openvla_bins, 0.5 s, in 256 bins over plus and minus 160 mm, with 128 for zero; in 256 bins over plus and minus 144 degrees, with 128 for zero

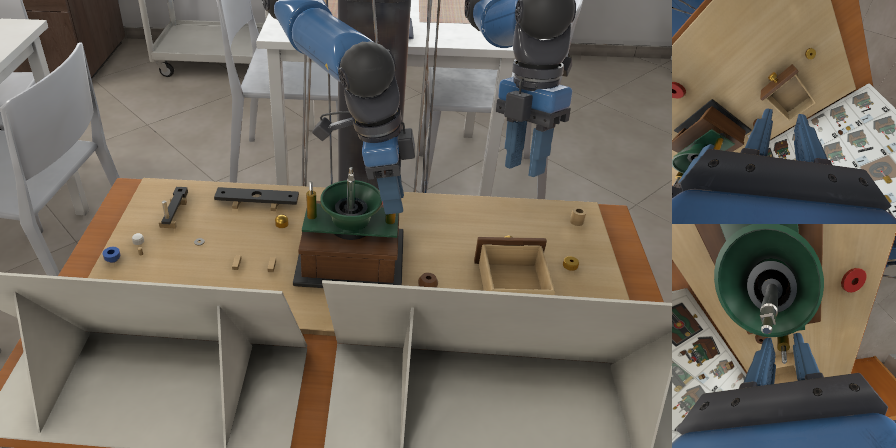R 90 -40 1073, 21 77 60, 10 -63 77, 28. L 287 -93 1036, 1 89 46, 63 35 -69, 33. Base. Camera 787, 0 -78 -63

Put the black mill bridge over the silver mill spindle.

118 97 103 130 136 135 76 128 128 128 128 128 128 89 128 128 128
